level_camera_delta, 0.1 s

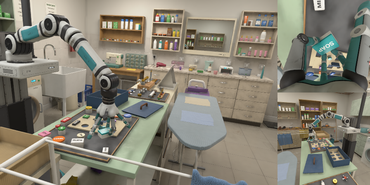R -130 447 865, -3 100 6, -60 -7 80, 46, tips 0 -31 146, 107 -35 134, 18 26 145, -17 26 146, -107 -35 134. Base. Camera 519, 2 27 96, 100 -7 0

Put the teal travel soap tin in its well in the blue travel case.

R499469544501509500485t500519491i494502505m492487494r508486494l506502505 B500500500
